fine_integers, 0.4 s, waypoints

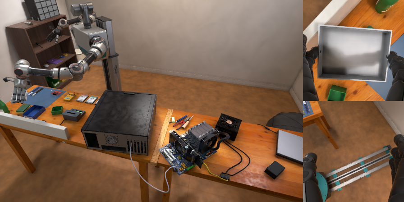R 285 -480 278, 73 15 -66, 22 -97 2, 126, tips 0 -75 145, 23 74 147, 0 74 147, -23 74 147. L 759 277 187, 41 -11 -91, -26 -97 0, 115, tips 0 68 145, 23 -82 144, 0 -65 147, -23 -82 144. Base. Camera 715 1716 944, -51 -62 -60, -77 64 0
28504,-48006,27810,-27838,-3282,-12546,12610,0,-7536,14507,2303,7367,14672,0,7367,14672,-2303,7367,14672,75938,27709,18678,29844,-3975,6653,11507,0,6816,14515,2303,-8214,14375,0,-6461,14677,-2303,-8214,14375,0,0,0

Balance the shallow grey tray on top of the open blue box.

28469,-48028,27784,-27859,-3235,-12542,12610,0,-7528,14510,2303,7360,14675,0,7360,14675,-2303,7360,14675,72584,28568,11045,30170,-2406,6676,10042,0,5856,14748,2303,-8178,14394,0,-5041,14899,-2303,-8178,14394,-17,32,2
